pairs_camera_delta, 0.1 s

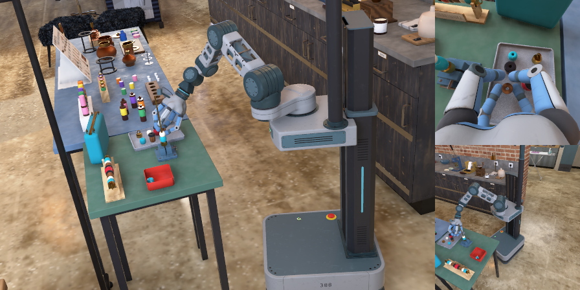R -243 -70 2215, -54 83 10, 20 1 98, 27, tips 0 -20 154, 16 0 153, 0 27 157, -27 0 157. Base. Camera 1013, -12 -87 -47

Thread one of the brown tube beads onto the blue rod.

position x=-5 y=-38 z=-27 rotation rx=+0.1 ry=+0.4 rz=+0.2 grip=-15 thumb thumb_x=+0 thumb_y=+0 thumb_z=+0 index index_x=+0 index_y=+0 index_z=+0 middle middle_x=+0 middle_y=-11 middle_z=-4 ring ring_x=+11 ring_y=+0 ring_z=-4 | base forward=+0 left=+0 turn_left=+0.0
